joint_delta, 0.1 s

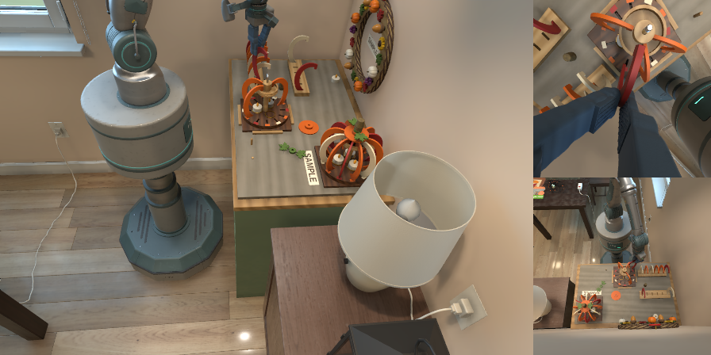R joints -23 13 124 0 43 -100, 415 162 1071, 0 1 -100, -84 -54 0, 5. Torso joints 256. Base. Camera 321 -988 1755, 10 63 -77, 99 -8 6

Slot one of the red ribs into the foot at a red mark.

R506553539501409513495 B500500500
